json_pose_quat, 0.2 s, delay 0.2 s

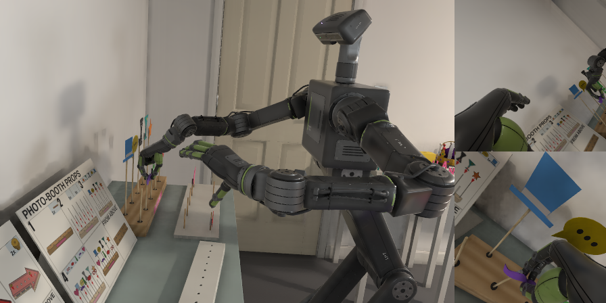R 634 -116 925, 7 -4 -100, 100 -5 7, 6, tips 15 35 124, 25 56 125, 6 56 125, -10 43 56, -22 42 51. L 446 423 1107, 55 -56 -62, -43 44 -79, 96, tips 15 12 123, 21 -106 124, 4 -106 125, -13 -107 122, -28 -104 102. Base. Camera 452 1234 1371, -6 -97 -24, -100 5 8
{"right": {"position": [0.634, -0.116, 0.925], "rotation": [0.038, 0.726, 0.687, 0.011], "gripper": 0.006, "thumb": [0.015, 0.035, 0.124], "index": [0.025, 0.056, 0.125], "middle": [0.006, 0.056, 0.125], "ring": [-0.010, 0.043, 0.056], "little": [-0.022, 0.042, 0.051]}, "left": {"position": [0.446, 0.423, 1.107], "rotation": [0.164, -0.341, 0.832, -0.406], "gripper": 0.096, "thumb": [0.015, 0.012, 0.123], "index": [0.021, -0.106, 0.124], "middle": [0.004, -0.106, 0.125], "ring": [-0.013, -0.107, 0.122], "little": [-0.028, -0.104, 0.102]}, "base": [0.000, 0.000, 0.000]}

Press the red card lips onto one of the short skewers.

{"right": {"position": [0.634, -0.117, 0.931], "gripper": 0.017, "thumb": [0.015, 0.031, 0.124], "index": [0.024, 0.063, 0.125], "middle": [0.006, 0.064, 0.125], "ring": [-0.010, 0.041, 0.063], "little": [-0.021, 0.039, 0.058]}, "left": {"rotation": [0.164, -0.341, 0.832, -0.405]}}
